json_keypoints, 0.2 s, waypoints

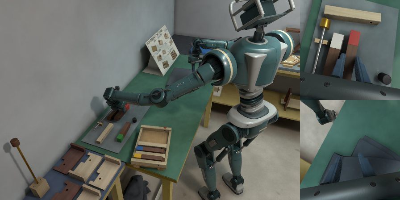R 428 8 141, -19 3 -98, 14 99 0, 40. L 437 597 49, 27 -37 -89, -81 -58 -1, 23. Base. Camera -663 980 989, 70 -38 -60, -50 -87 -3
{"right": {"points": [450.3, 4.5, 258.7, 423.6, -22.0, 140.8, 432.3, 37.7, 140.8]}, "left": {"points": [404.6, 641.7, 155.2, 419.4, 584.4, 48.6, 454.8, 609.6, 48.8]}, "base": [0.0, 0.0, 0.000]}

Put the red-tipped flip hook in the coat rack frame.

{"right": {"points": [450.5, 4.1, 258.8, 423.8, -22.4, 141.0, 432.5, 37.3, 141.0]}, "left": {"points": [404.6, 641.7, 185.2, 428.9, 591.2, 78.6, 445.2, 602.8, 78.7]}, "base": [0.0, -0.2, -0.001]}
